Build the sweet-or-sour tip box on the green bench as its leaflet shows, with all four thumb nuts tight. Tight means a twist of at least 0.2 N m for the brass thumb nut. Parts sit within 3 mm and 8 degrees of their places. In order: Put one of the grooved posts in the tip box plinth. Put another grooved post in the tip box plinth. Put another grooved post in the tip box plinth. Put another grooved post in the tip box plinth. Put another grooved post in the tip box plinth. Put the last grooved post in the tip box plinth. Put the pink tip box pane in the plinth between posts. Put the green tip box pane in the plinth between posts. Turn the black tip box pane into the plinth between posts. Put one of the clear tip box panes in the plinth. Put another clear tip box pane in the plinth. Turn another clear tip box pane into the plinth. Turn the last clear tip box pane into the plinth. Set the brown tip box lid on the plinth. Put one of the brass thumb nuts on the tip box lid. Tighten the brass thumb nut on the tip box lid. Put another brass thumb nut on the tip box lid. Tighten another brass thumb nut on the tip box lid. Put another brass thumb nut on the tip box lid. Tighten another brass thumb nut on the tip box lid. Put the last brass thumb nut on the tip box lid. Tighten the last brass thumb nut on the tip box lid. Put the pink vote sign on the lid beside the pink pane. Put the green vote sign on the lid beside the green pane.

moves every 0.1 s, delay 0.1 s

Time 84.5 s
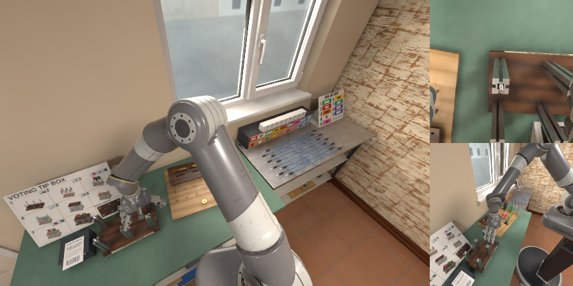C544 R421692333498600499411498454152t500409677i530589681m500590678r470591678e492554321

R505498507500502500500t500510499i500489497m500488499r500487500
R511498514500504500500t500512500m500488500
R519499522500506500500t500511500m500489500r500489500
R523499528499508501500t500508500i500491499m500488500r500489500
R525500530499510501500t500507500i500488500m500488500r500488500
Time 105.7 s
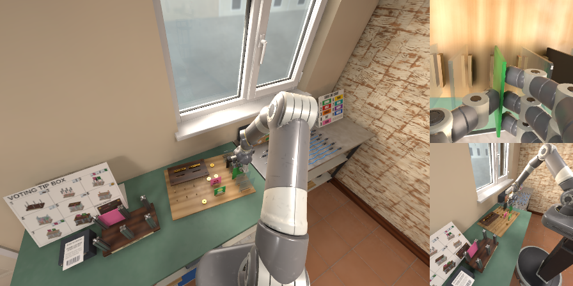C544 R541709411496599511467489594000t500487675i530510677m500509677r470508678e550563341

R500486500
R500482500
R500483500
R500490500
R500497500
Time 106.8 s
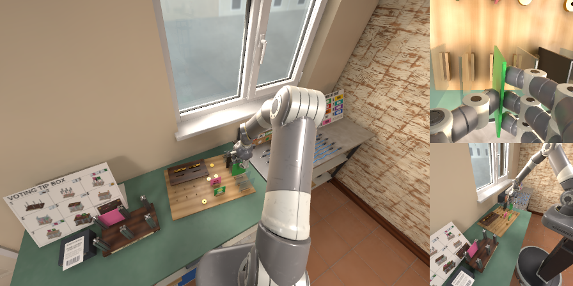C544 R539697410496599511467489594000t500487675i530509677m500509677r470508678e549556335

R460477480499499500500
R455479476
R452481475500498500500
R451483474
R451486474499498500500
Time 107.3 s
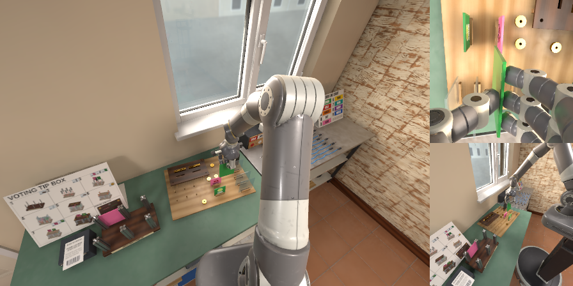C544 R516685398496599511465488593000t500487675i530509677m500509677r470508678e537545325

R450487474499498500500
R450487474500498500500
R449488474500498500500
R449489475499498501500e484496488
R449489476499498501500e485497490
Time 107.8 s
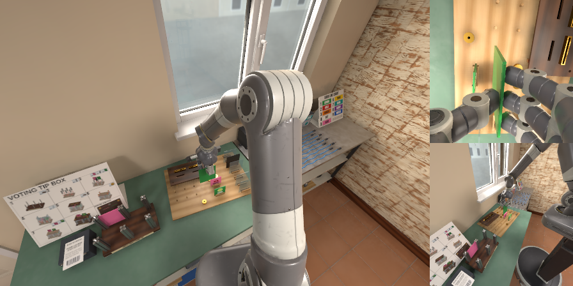C544 R485677383496599511462488592000t500487675i530509677m500509677r470508678e523538314

R449489477500498500500e483498491
R448490477500497500500e481499493
R447491478
R447491479500498501500
R447492480500498501500
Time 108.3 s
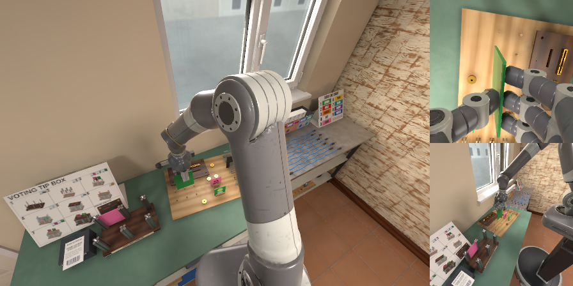C544 R459671371495599510458489590000t500487675i530509677m500509677r470508678e514538310

R446492481500498501500
R445494482500498501500
R445495483500498500500
R446495483500498500500
R446495484500498501500
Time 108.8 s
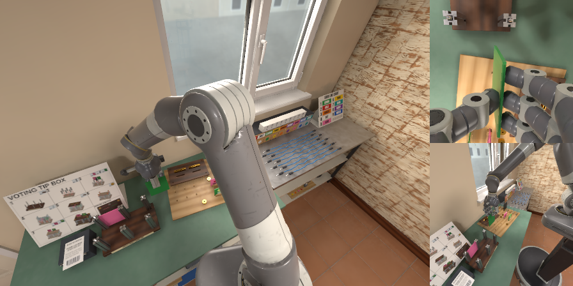C544 R429668361495599510455489589000t500487675i530509677m500509677r470508678e500542310

R448496485500498501500
R452497486
R461498488
R470500492
R482504495
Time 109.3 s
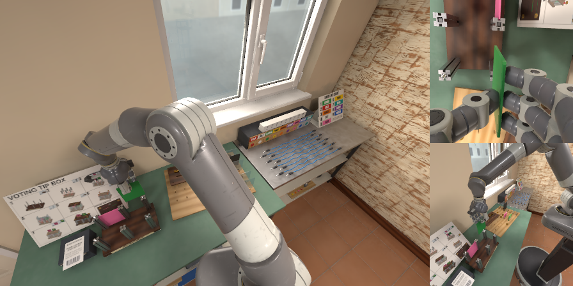C544 R402666353494599510453489588000t500487675i530509677m500509677r470508678e485551310

R491508497
R497512500
R500514500
R501509500
R500502500
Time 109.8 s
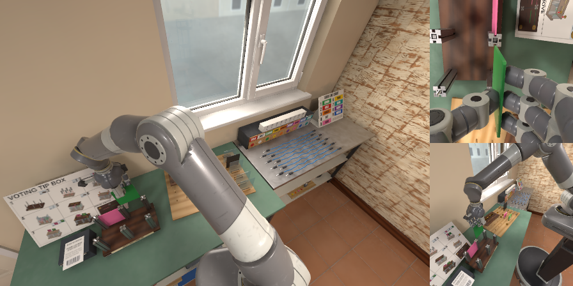C544 R396671352494599510453489588000t500487675i530509677m500509677r470508678e480555311

hold
hold
R500502499
R501505499501500500500
R501506500
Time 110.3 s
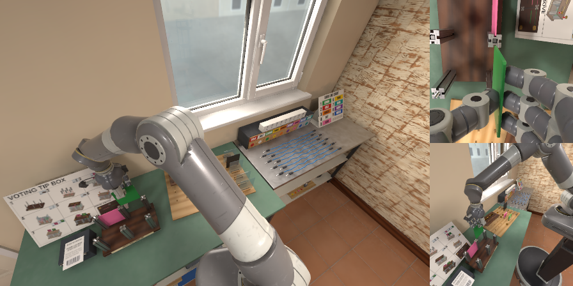C544 R396672351494599510453488588000t500487675i530509677m500509677r470508678e480556311

R500506500
R500505500
R500505500
hold
hold
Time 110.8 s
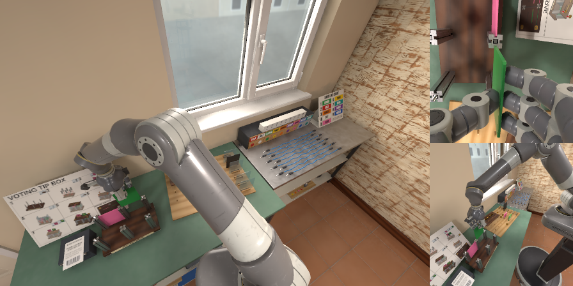C544 R396675351494599511453488587000t500487675i530509677m500509677r470508678e479557311

hold
R501511500
R501523500
R500534500
R500541500
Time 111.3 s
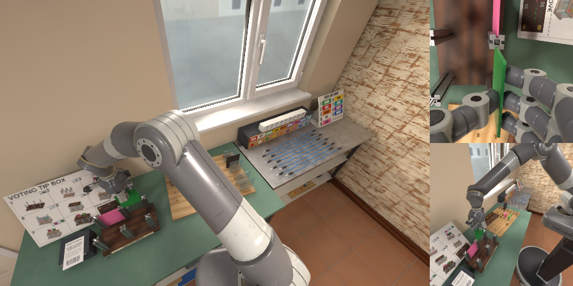C544 R396681351494599511453488587000t500487675i530509677m500509677r470508678e477559312

R500542500500500500500e488522511
R500539500
R500530500
R501520500
R501510500
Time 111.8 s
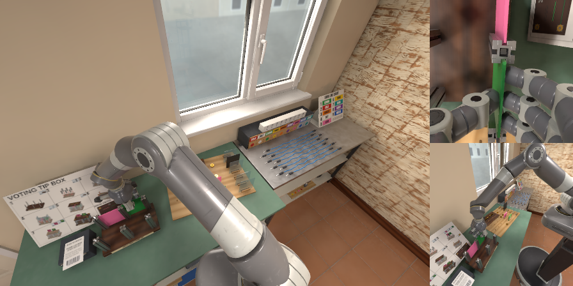C544 R396702351495599510453488587000t500487675i530509677m500509677r470508678e471570317

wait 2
R500501499t500515493i500491496m500492497r500491496
Rt500505498i500497499m500497499r500497499
Rt500499500i500501500m500501500r500501500
Rt500498500i500502500m500502500r500502500
Rt500497500i500503500m500503500r500503500
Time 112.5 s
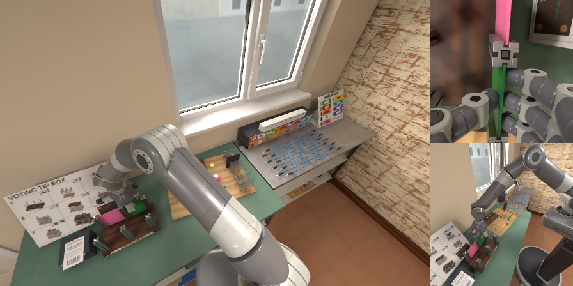C544 R396704352494599511453488587001t500486675i530511678m500510678r470509678e470571317

Rt500496500i500504500m500504500r500504500
Rt500494500i500506500m500506500r500507500
Rt500496500
Rm500504500
hold
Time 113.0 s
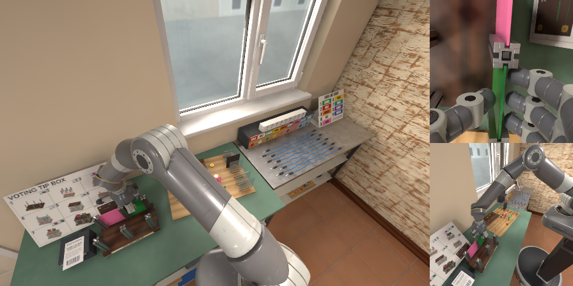C544 R396705351494599511453488587012t500481675i530516678m500516678r470516678e470571317

R500497500r500501500
R500488500
R501479500
R501476500
R502479501
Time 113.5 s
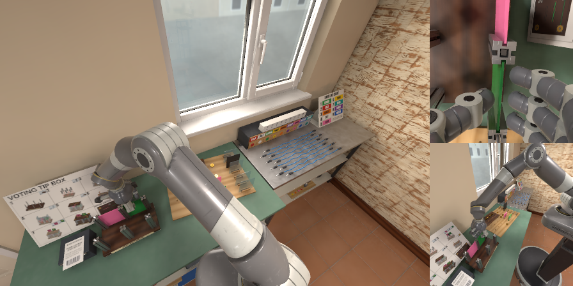C544 R396700351494599511453488587014t500480675i530518678m500518678r470518678e472568316

R508486505
R516493509
R526495514
R534494519
R543494524
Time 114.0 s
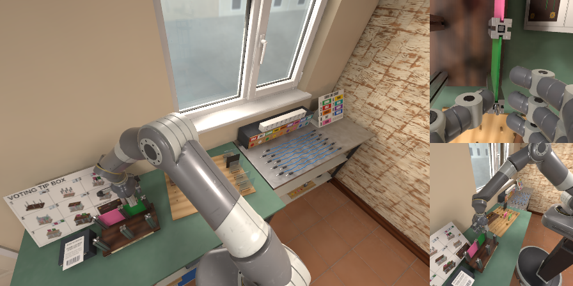C544 R403693355494599511453488587014t500480675i530518678m500518678r470518678e478562317

R549494527
R551494528500501500500
R551494528500502500500
R551495528499502499500
R551496528499502499500
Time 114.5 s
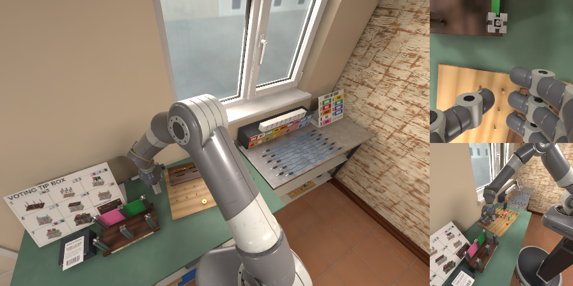C544 R432689371494599511455487588014t500480675i530518678m500518678r470518678e497552322

R551498530500502499500
R551499530500502499500e530497512
R550499530500503500500
R551500531500503500500
R550501531499503500500
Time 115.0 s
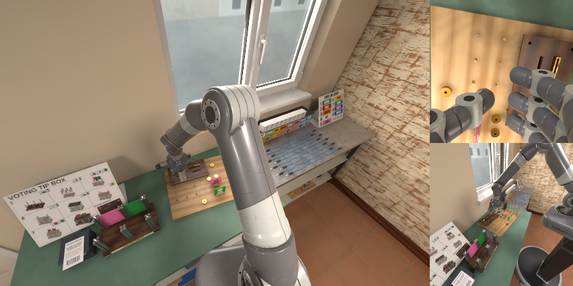C544 R458688386495599511458488590014t500480675i530518678m500518678r470518678e511550327

R549502531
R549503532500502499500
R549503532500503499500
R549504532500503500500
R549505533500503500500
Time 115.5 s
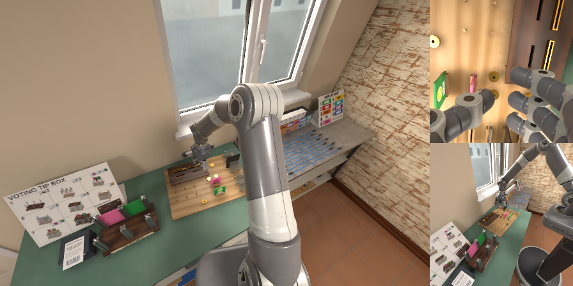C544 R488689405496599510463489592014t500480675i530518678m500518678r470518678e528554335

R549505533
R548505533501502500500
R548506532501502500500
R547506532500502499500
R543506530
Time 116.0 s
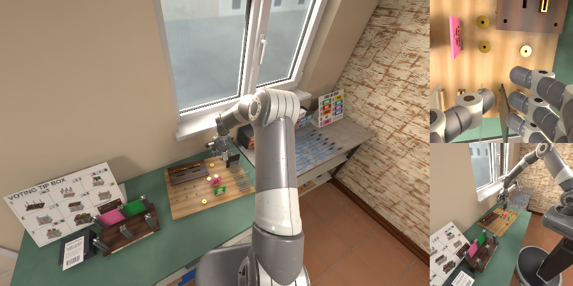C544 R516693423496599510466489594014t500480675i530518678m500518678r470518678e541563343

R536506525
R529506519
R521506514501500500500
R510508507
R503510503
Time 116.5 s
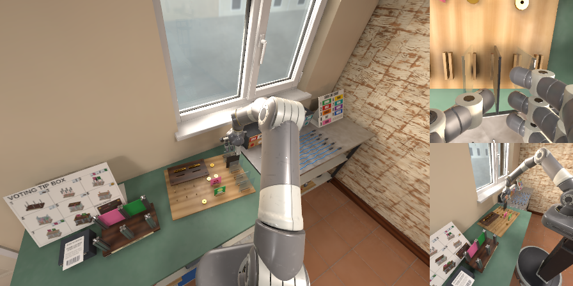C544 R532696434496599510467489594014t500480675i530518678m500518678r470518678e547571347

R500507500
hold
hold
hold
hold
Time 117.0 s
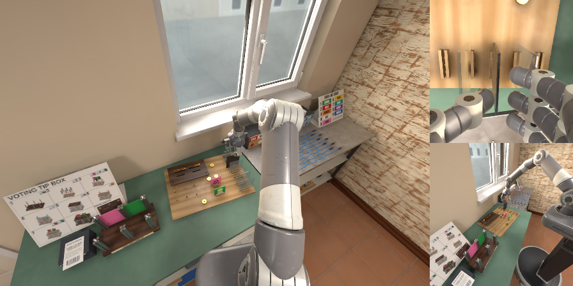C544 R533699434496599510467489594014t500480675i530518678m500518678r470518678e547572348

R500507500
R501513500
R500517500
R500518499e504511505
R500515499
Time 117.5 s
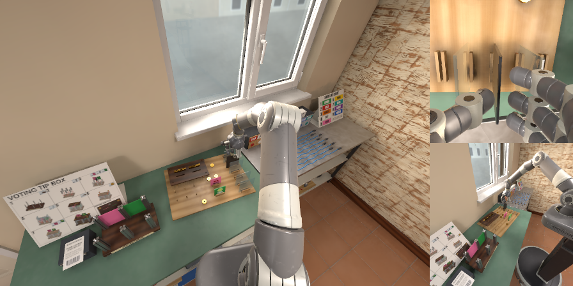C544 R533705434497599510467489594014t500480675i530518678m500518678r470518678e548576350

R500511500
R500506500
hold
hold
hold
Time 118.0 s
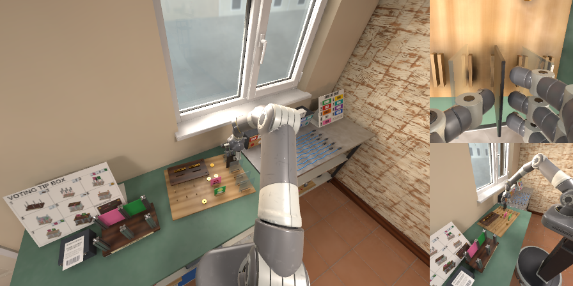C544 R533708434496599510467489594014t500480675i530518678m500518678r470518678e548578351

hold
Rt500504500i500496500m500496500r500496500
hold
Rr500496500
Rt500504500i500496500m500496500r500495500
Ri500496500m500496500
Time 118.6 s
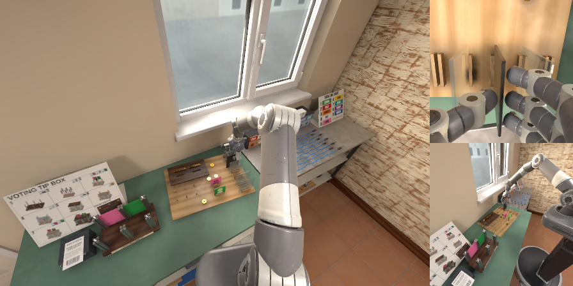C544 R533708434496599510467489594007t500484675i530514678m500514678r470514678e548578351

Rt500503500i500496500m500496500r500495500
Rt500504500i500496500m500496500r500495500
Rt500499500i500496500m500496500r500499500
Rt500503499i500499500m500499500r500498499
Rt500512495i500495498m500495498r500494497
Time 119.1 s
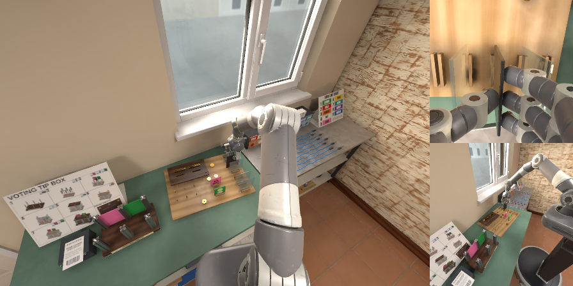C544 R533708434496599510467489594001t500485676i530510678m500510678r470510678e548578351

Rt500521490i500491496m500492496r500490495
Rt500522489i500489495m500490495r500488495
R500496500t500522489i500488495m500489495r500488495
R500489500
R500484500
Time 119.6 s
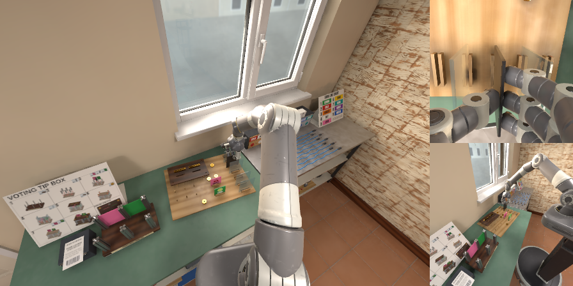C544 R533707434496599510467489594000t500488675i530509678m500509677r470509678e548578351

R500483500m500489495r500488495
R500487500
R500493500
hold
hold
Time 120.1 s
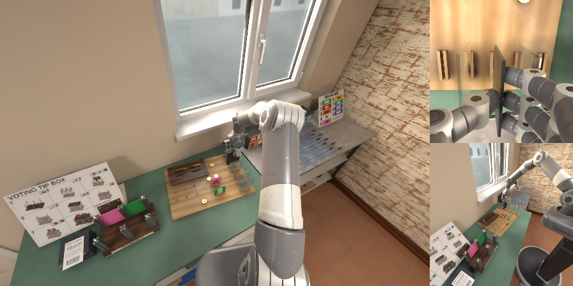C544 R533701434496599510467489594000t500488675i530509678m500509677r470509678e548573349

R493496496
R485492490
R476488484
R470487478
R462485473500495500500
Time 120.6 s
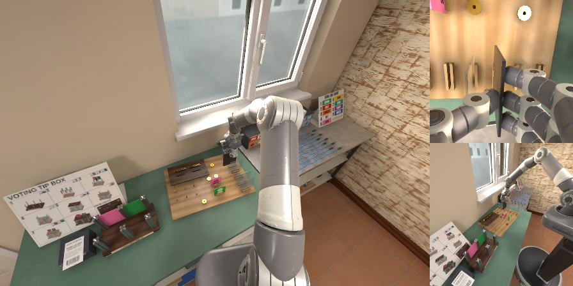C544 R525697429496599511467489594000t500488675i530509678m500509677r470509678e545569346

R457483470500489500500
R454482468499484500500
R454482468499481500500
R454483468499478500500
R454483468499476500500
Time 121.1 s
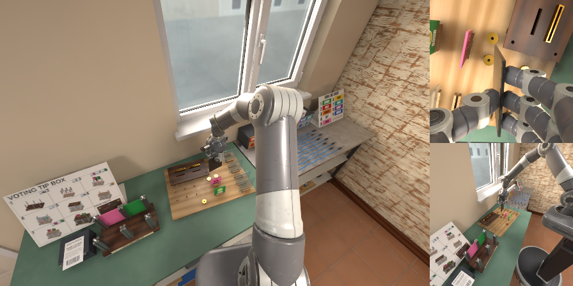C544 R500688412494599510443489581000t500488675i530509678m500509677r470509678e537557337

R453483468499475501500
R453484468499474501500
R453484468499473500500
R454484468499472500500e493495495
R454485468500472501500e493496496
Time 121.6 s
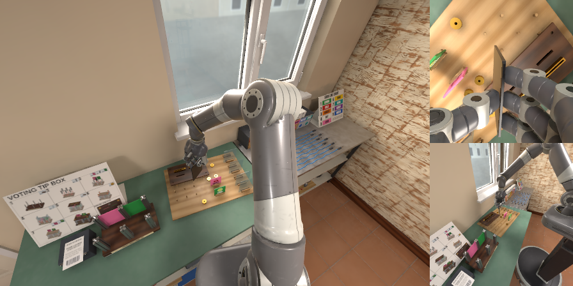C544 R474679394490599505411489543000t500488675i530509678m500509677r470509678e531550331

R454486467500472500500e490498497
R453486467499473500500e487500499
R453487468499474500500e485501500
R453489467499475500500
R453489466499476501500
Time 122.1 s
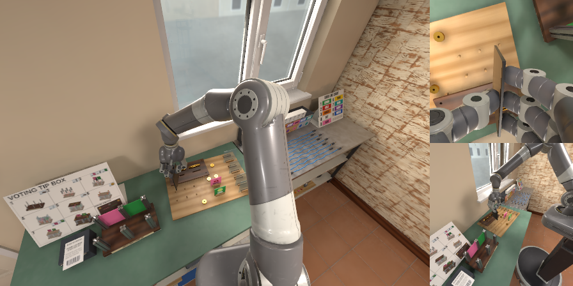C544 R448671376489599499401489492000t500488675i530509678m500509677r470509678e525549329

R452489466500478501500i500487494
R453491466500481500500
R453493465500485500500
R453495465500489501500
R454496464
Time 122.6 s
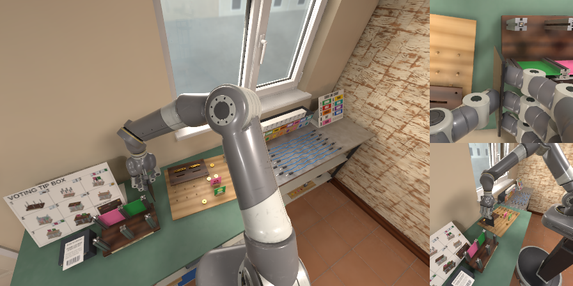C544 R421666356490599495410489457000t500488675i530509678m500509677r470509678e511552329

R454497464
R455498466500500500500
R459499468
R467500474
R475501480
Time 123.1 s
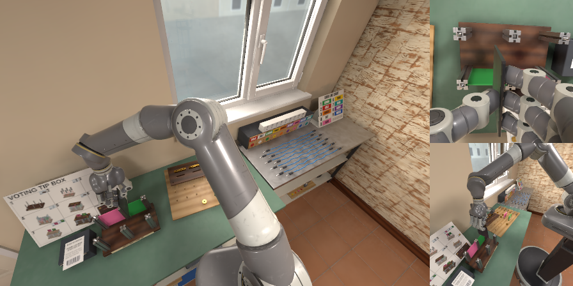C544 R396665338491599494412489455000t500488675i530509678m500509677r470509678e493557325

R484504488
R492508494
R497513497e497508505
R500514500
R501509500
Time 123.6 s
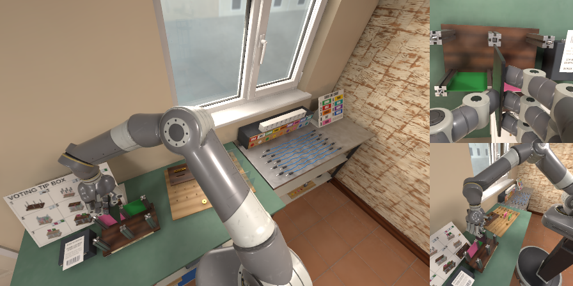C544 R390671333491599494412489455000t500488675i530509678m500509677r470509678e486562324

hold
hold
R500499501
R500500501
R500502500500500501500
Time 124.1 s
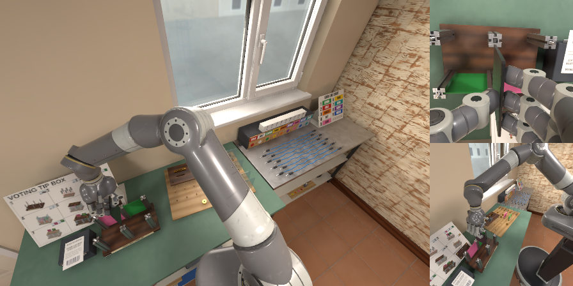C544 R390672333490599494412489455000t500488675i530509678m500509677r470509678e486562325

R500504500
R500505500
R500506500
R500506500
R501505500
